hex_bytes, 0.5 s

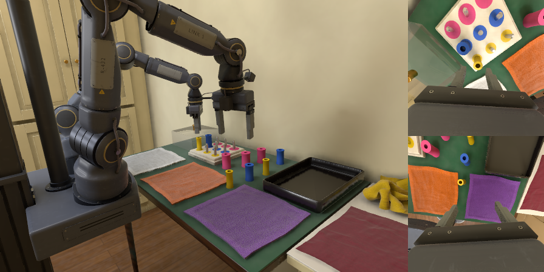R 79 191 713, 5 99 10, 77 3 -64, 88. L -47 284 1146, 1 100 0, -11 0 -99, 46. Base. Camera 412, -2 27 96, 100 7 0

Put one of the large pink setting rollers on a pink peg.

B34523A1A8669215A85D962B5676F786791E4E58E2800800800
